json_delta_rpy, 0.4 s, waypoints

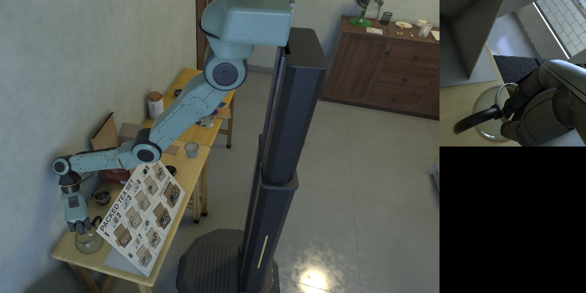R 600 132 813, 9 5 -99, -45 89 0, 1, tips 20 45 149, 31 64 150, 8 66 150, -14 48 79. Base. Camera 64 755 1881, 2 -73 -68, -100 -6 4

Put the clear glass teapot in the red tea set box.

{"arm": {"position": {"x": -0.4, "y": -0.8, "z": 14.1}, "grip": 0.00, "thumb": {"thumb_x": 1.8, "thumb_y": 20.7, "thumb_z": -7.5}, "index": {"index_x": -2.4, "index_y": -11.8, "index_z": -4.1}, "middle": {"middle_x": -1.3, "middle_y": -9.8, "middle_z": -4.4}, "ring": {"ring_x": 0.0, "ring_y": 0.0, "ring_z": -5.8}}, "base": {"forward": 0.1, "left": 0.0, "turn_left": 0.0}}
